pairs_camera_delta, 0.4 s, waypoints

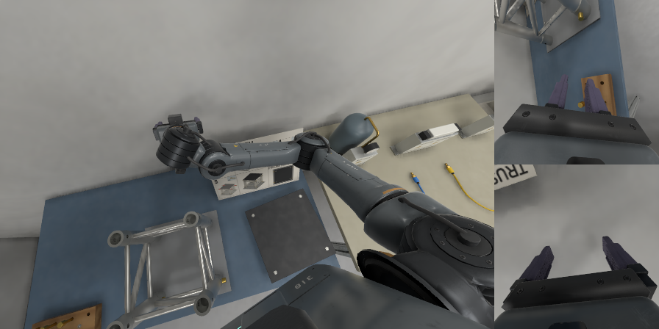R -208 -123 535, -32 -43 84, -94 20 -26, 94. L -591 599 523, 34 -34 88, -12 91 40, 34. Base. Camera 1612, 0 -36 -93

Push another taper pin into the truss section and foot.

R: position x=+0 y=+0 z=+0 | L: position x=-43 y=+1 z=-20 rotation rx=+4.7 ry=-11.2 rz=+11.7 | base forward=+0 left=+0 turn_left=+0.0
